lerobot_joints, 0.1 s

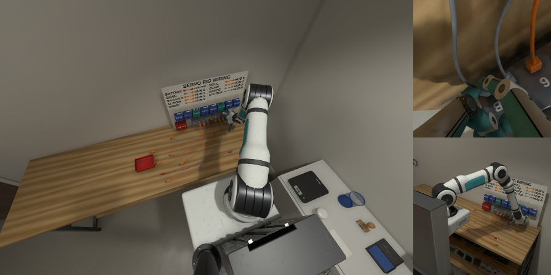R joints 29 67 87 -63 -21 38, 709 -274 51, 65 0 -76, 76 0 65, 38, tips 0 28 100, 7 -6 148, 16 22 108, -15 20 107, -10 -5 149. Torso joints 875. Camera 9 162 950, 53 -18 -83, -33 -95 0
{"j1.pos": 29.5, "j2.pos": 66.7, "j3.pos": 86.5, "j4.pos": -62.7, "j5.pos": -21.2, "j6.pos": 38.1, "grip.pos": 24, "thumb_x.pos": 0.0, "thumb_y.pos": 28.3, "thumb_z.pos": 99.6, "index_x.pos": 6.8, "index_y.pos": -5.9, "index_z.pos": 147.5, "middle_x.pos": 16.1, "middle_y.pos": 21.6, "middle_z.pos": 107.9, "ring_x.pos": -15.3, "ring_y.pos": 20.5, "ring_z.pos": 107.3, "little_x.pos": -10.3, "little_y.pos": -5.2, "little_z.pos": 148.8, "t1.pos": 874.8}

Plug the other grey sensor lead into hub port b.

{"j1.pos": 29.0, "j2.pos": 67.5, "j3.pos": 84.3, "j4.pos": -64.6, "j5.pos": -20.6, "j6.pos": 40.6, "grip.pos": 24, "thumb_x.pos": 0.0, "thumb_y.pos": 28.2, "thumb_z.pos": 99.7, "index_x.pos": 9.4, "index_y.pos": 0.0, "index_z.pos": 146.6, "middle_x.pos": 16.1, "middle_y.pos": 21.7, "middle_z.pos": 107.9, "ring_x.pos": -15.4, "ring_y.pos": 20.6, "ring_z.pos": 107.4, "little_x.pos": -7.2, "little_y.pos": -0.8, "little_z.pos": 145.8, "t1.pos": 874.7}
